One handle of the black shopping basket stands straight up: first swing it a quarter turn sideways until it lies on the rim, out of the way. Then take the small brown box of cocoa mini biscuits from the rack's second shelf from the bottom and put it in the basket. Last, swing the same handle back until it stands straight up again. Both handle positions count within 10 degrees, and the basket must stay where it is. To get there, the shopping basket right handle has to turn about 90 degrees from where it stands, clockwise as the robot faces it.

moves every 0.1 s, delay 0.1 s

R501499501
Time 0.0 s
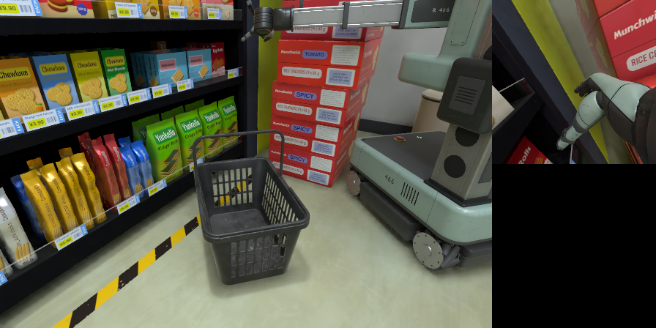C528 R510515577448545573576485564096t515488623i521606624m504606625r487607622e542498516

R500500497501498500500t500502500i500499500r500498500
R498501490504495500500t500508502i500496501m500498500r500495500
R496503480508490499500t500501500i500499500r500499500
R494505470512484498500t500502501i500497501m500495500r500497500
R493507463516479497500t500503500i500495500m500495500r500496500
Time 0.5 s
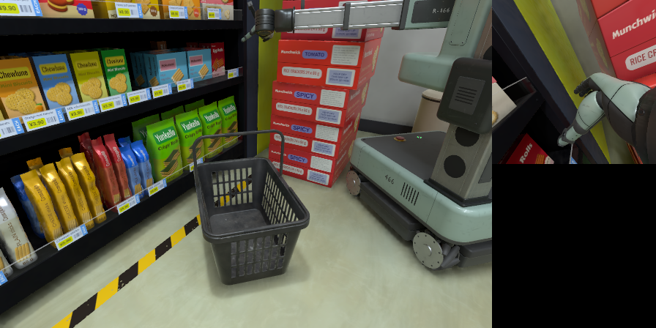C528 R509515574444542572572481567096t515492624i521603625m504605625r487604622e545501512

R492508458519476497500m500495500
R491508455521474496500t500505500i500495500m500495500r500495500
R490509454522473496500t500505501i500497501m500498500r500495500
R490509454523473494500t500516501i500490501m500495500r500495500
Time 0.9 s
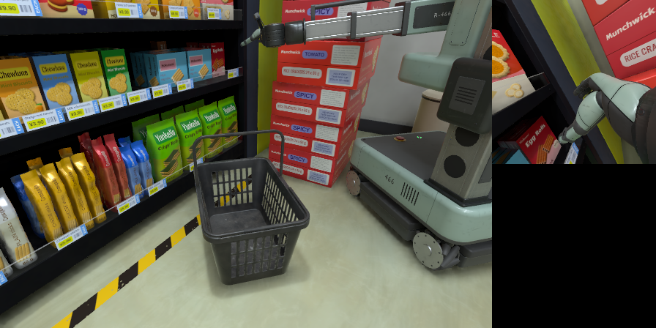C528 R506517561429531563553464577086t515497624i521597625m504598625r488598622e555512504

R489508453523473494500t500501500i500498500m500498500r500499500
R489508452524473493500t500501499i500498499m500495500r500497500
R489508451524474493500t500499499i500501499m500498500r500496500
R488509450524474492500t500513500i500493500m500495500r500494500
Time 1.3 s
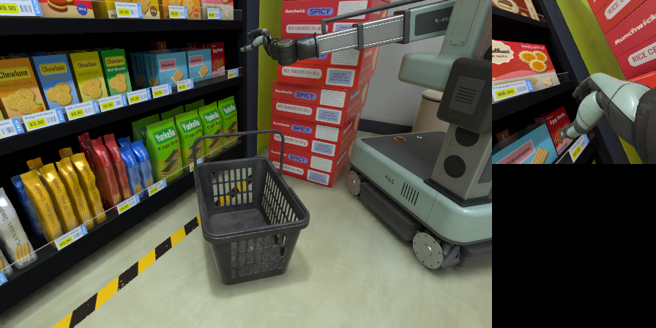C528 R502519546415522548528442577076t515502625i521592625m504594625r488594622e564522499

R488508450525475492500t500499500i500498500m500499500r500499500
R488508449525476492500t500500499i500496500m500496500r500498500
R487508449526476493500t500499499i500498500m500495500r500496500
R487508449526477494500i500495500
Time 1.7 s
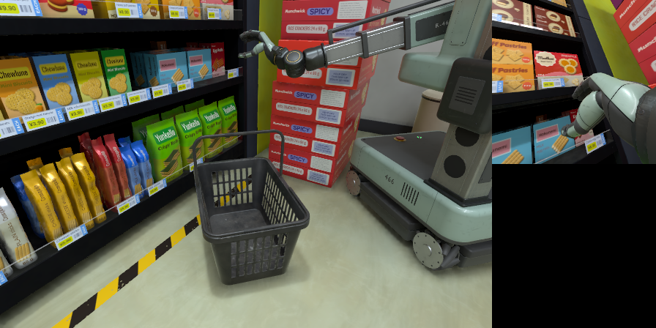C528 R497522529407520530503422563069t515505624i521588625m504591625r488590622e569529497

R486508449527477494500t500505500i500496500m500495500r500495500
R487508449528478495500t500506500i500495500m500495500r500495500
R486507450528478495500i500496500m500495500r500495500
R486507450529478496500t500505500i500495500m500495500r500495500
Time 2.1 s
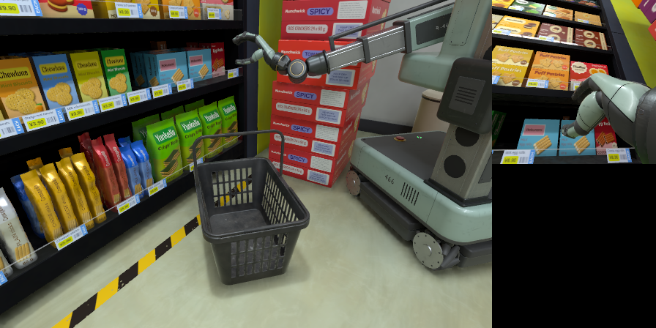C528 R493525513403521514485408537057t515511624i521582625m504584625r488584622e570533497

R486506451529478497500t500504500i500496500m500495500r500495500
R486507452529478498500t500504500i500495500m500495500r500495500
R487506453528478499500t500504500i500496500m500495500r500495500
R487506454528478500500t500504500i500495500m500495500r500495500
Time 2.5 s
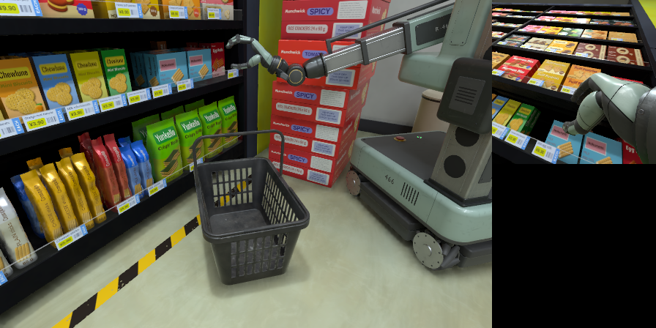C528 R488527497403523499477403503047t515516624i521577625m504578625r488578622e567534498

R487506455528477500500t500504500i500495500m500495500r500495500
R487505456528477500500t500503500m500496500
R487504457528476500500t500501500i500499500m500499500
R487504459528476500500t500510499i500494499m500497499
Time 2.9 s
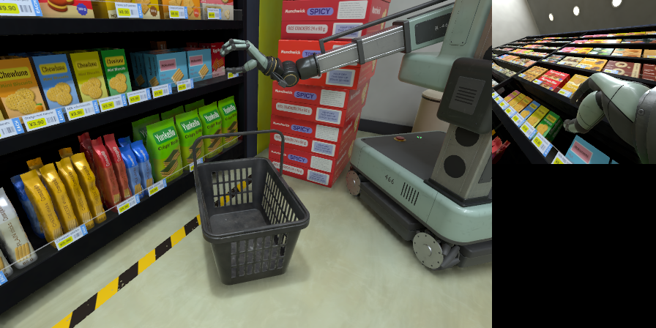C528 R484530482405526484479407469037t515520624i521572625m504572625r488572622e560533500

R487504461527476499500t500500501i500499500m500499500
R487504462527476499500t500502500i500498500
R487504464527476498500t500497501i500503501
R487504465527477497500i500502500
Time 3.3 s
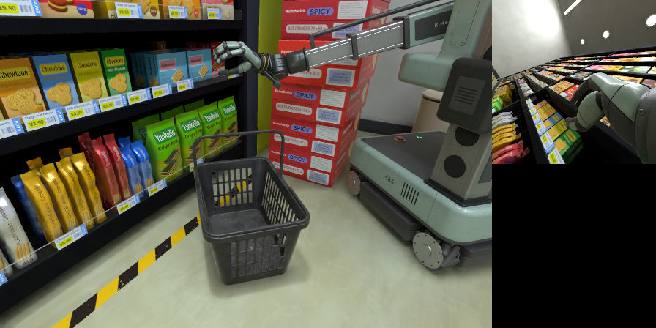C528 R481532469411534470490421440033t515523624i521569625m504571625r488572622e550527501

R487504467528477496500
R488503467528477495500
R488503468528478494500
R489503469527479493500
